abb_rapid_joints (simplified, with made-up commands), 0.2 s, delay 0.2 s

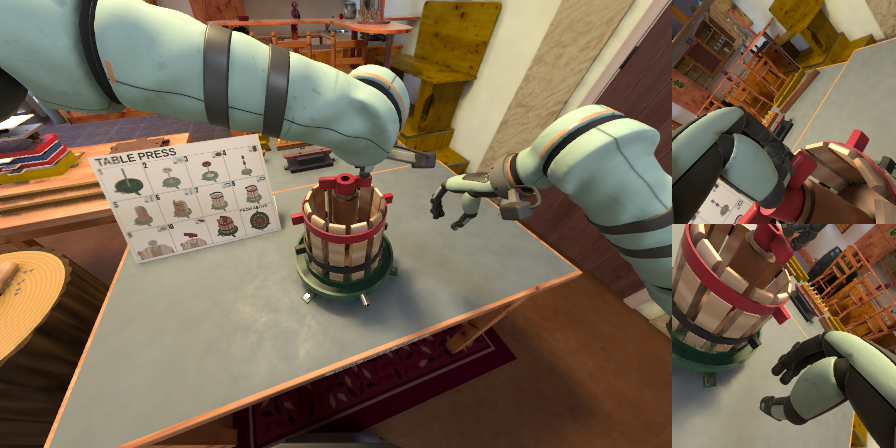R joints 59 63 -14 121 108 -111 61, 501 -219 221, 0 0 -100, 86 50 0, 23, tips 12 21 104, 20 57 105, 6 57 105. L joints 136 36 -100 97 95 -78 117, 563 -60 276, 21 -1 -98, -98 6 -21, 0, tips 18 -37 68, 14 -41 105, 5 -37 63. Torso joints 160. Base. Head 0 32. Camera 199 -12 516, 70 1 -71, 0 -100 -1
T_ROB_R: MoveAbsJ [58.5,62.6,-14.4,120.8,108.0,-110.9,61.3], v10, fine, tool0;
T_ROB_R: g_MoveTo 23.2;
T_ROB_R: Set_thumb [12.4,21.4,104.2];
T_ROB_R: Set_index [20.0,57.3,105.0];
T_ROB_R: Set_middle [5.8,57.1,105.2];
T_ROB_L: MoveAbsJ [136.3,36.2,-99.9,96.6,94.9,-78.4,116.5], v10, fine, tool0;
T_ROB_L: g_MoveTo 0.0;
T_ROB_L: Set_thumb [17.9,-37.2,67.6];
T_ROB_L: Set_index [14.2,-41.4,104.8];
T_ROB_L: Set_middle [4.9,-36.8,62.6];
Set_torso [160.0];
Set_base [0.0,0.0,0.0];
Set_head [-0.1,32.1];

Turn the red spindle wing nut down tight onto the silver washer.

T_ROB_R: MoveAbsJ [58.7,62.4,-14.6,120.6,107.9,-111.0,61.3], v10, fine, tool0;
T_ROB_R: g_MoveTo 23.0;
T_ROB_R: Set_thumb [12.4,21.7,104.2];
T_ROB_R: Set_index [19.9,58.0,105.6];
T_ROB_R: Set_middle [5.8,57.1,105.1];
T_ROB_L: MoveAbsJ [137.3,42.0,-98.4,97.3,97.6,-78.7,110.7], v200, fine, tool0;
T_ROB_L: Set_thumb [17.8,-37.3,67.6];
T_ROB_L: Set_index [18.6,-23.5,95.9];
T_ROB_L: Set_middle [4.9,-36.8,62.5];
Set_head [-0.3,32.1];
